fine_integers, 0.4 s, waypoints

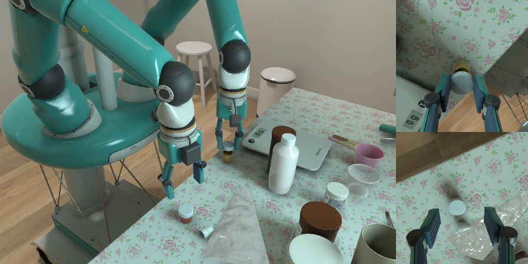R 520 -199 89, 0 10 -99, 34 94 10, 60. L 492 27 58, 0 0 -100, -83 -55 0, 31. Camera 841 -608 543, -49 69 -53, 81 58 2
51979,-19850,8900,-5372,-30719,-1601,6042,49162,2742,5842,-27662,14824,19,3128

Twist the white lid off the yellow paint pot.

52108,-20347,8345,-4143,-31121,-56,6043,49221,2740,6804,-27678,14800,53,47
